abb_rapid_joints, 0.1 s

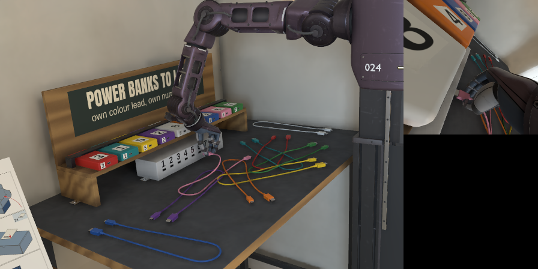R joints -20 101 -53 86 -67 60 -9, 74 -545 874, -4 1 -100, -98 22 4, 10, tips 12 28 104, 20 50 106, 6 51 105, -8 36 47, -18 35 43. Torso joints 747. Base. Camera 1119 243 1322, -76 -59 -29, -59 80 -9
MoveAbsJ [-19.7,100.7,-53.2,86.4,-67.0,59.6,-9.0], vmax, fine, tool0;
g_MoveTo 10.1;
Set_thumb [11.8,27.7,103.8];
Set_index [20.3,50.1,105.6];
Set_middle [5.7,50.7,105.3];
Set_ring [-8.2,35.7,47.0];
Set_little [-18.1,34.8,42.7];
Set_torso [747.2];
Set_base [0.0,0.0,0.0];

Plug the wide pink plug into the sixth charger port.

MoveAbsJ [-19.7,100.7,-53.3,86.2,-66.9,59.6,-9.2], vmax, fine, tool0;
g_MoveTo 0.0;
Set_thumb [14.1,40.8,99.7];
Set_index [18.5,42.1,102.6];
Set_middle [5.4,44.5,102.8];
Set_ring [-8.3,35.8,46.7];
Set_little [-17.8,34.8,42.7];
